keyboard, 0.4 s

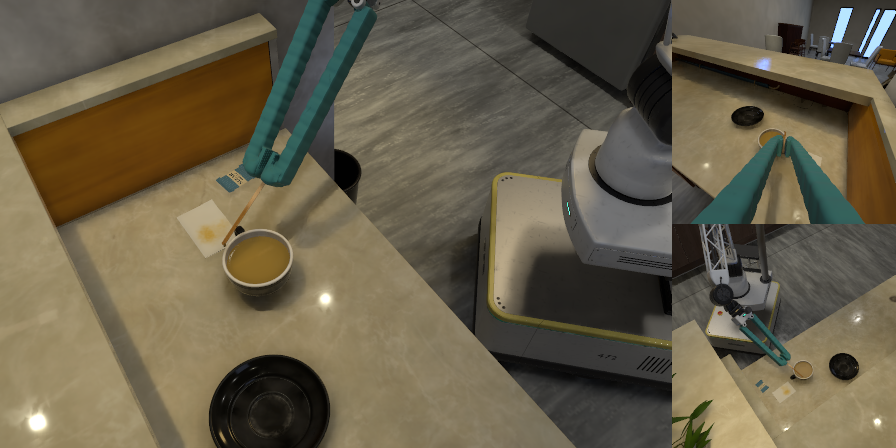R -95 610 596, -43 65 -63, -82 0 57, 4. Camera 1570, 0 78 62, 100 0 0

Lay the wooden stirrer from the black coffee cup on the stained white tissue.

> a15 f17 w7 i1 e16 j1 x4
